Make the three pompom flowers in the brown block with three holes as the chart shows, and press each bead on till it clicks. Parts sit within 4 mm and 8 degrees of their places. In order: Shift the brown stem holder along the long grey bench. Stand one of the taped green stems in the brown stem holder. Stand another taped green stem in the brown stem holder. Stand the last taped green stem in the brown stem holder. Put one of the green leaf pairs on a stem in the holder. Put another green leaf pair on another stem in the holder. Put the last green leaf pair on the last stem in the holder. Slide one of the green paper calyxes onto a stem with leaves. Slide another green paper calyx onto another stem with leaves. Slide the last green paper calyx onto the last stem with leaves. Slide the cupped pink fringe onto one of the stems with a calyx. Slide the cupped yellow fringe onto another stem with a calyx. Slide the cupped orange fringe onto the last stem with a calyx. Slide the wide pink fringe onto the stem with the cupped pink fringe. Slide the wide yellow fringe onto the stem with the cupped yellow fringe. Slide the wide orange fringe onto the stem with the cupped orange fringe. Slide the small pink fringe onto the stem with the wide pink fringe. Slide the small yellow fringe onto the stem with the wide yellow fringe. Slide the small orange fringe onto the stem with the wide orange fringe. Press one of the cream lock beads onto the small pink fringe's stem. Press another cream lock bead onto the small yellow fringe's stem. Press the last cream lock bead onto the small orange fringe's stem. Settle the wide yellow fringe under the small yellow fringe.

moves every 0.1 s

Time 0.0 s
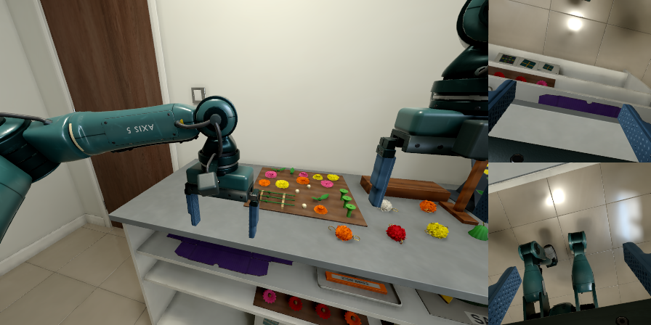C521 R562537304500600501596500471110e606496245 L488565326499600500404499528110e416521315 E516521

hold
R500498500 L500498500
R500492500e500492500 L500492500e500492500
R500484500e500483500 L500484500e500483500
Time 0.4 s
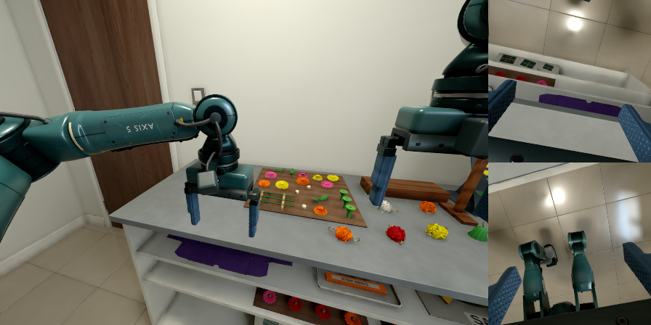C521 R562537303500600501596500471110e606497245 L488564326499600500404499528110e416522315 E516521

R500477500e500478500 L500477500e500478500
R500473500e499477500 L500473500e501477500
R500474500e499477500 L500474500e501477500
R500478500e500478500 L500478500e500478500
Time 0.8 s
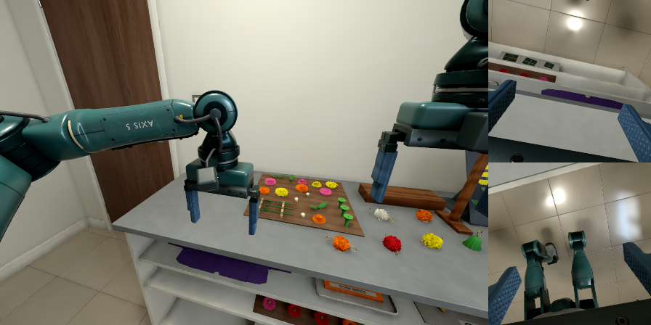C521 R562535304500600501596500471110e606497245 L488563326499600500404499528110e416522315 E516521

R500479500e500478500 L500479500e500478500
R500478500e500478500 L500478500e500478500
R500478500e500478500 L500478500e500478500
R500479500e500479500 L500479500e500478500
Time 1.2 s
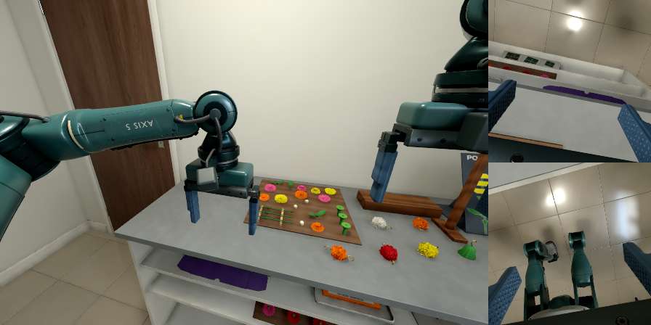C521 R562535304500600501596500471110e606497245 L488563326499600500404499528110e416521315 E516521

R500484500e501480500 L500484500e500480500
R500491500e502486500 L500491500e499486501
L500497500
hold
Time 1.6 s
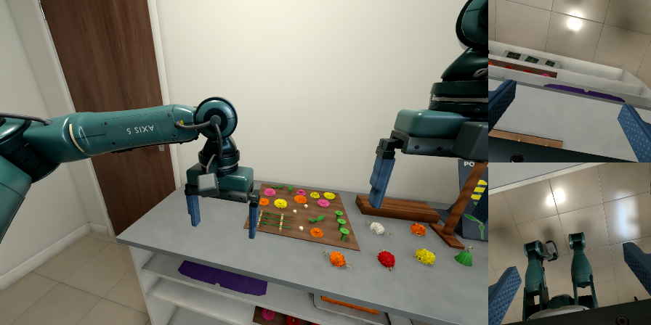C521 R562538304500600501596500471110e606496245 L488565326499600500404499528110e416521315 E516521

hold
hold
hold
L500500500 B501500498
B505499491
